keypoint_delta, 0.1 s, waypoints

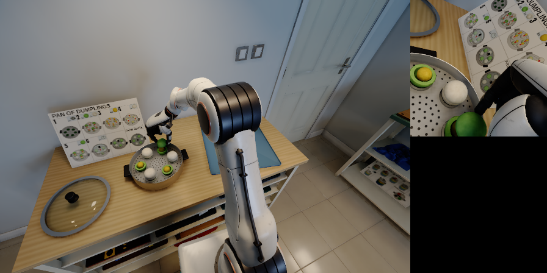R -232 621 604, 1 100 0, -97 1 24, 28, tips 21 32 176, 21 100 178, 9 63 97, -14 58 86, -31 57 78. Base. Camera 748, 0 70 72, 100 0 0

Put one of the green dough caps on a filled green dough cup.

R490506498483501504511500496t500502500i500496499m500500500r500500500l500500500 B500500500
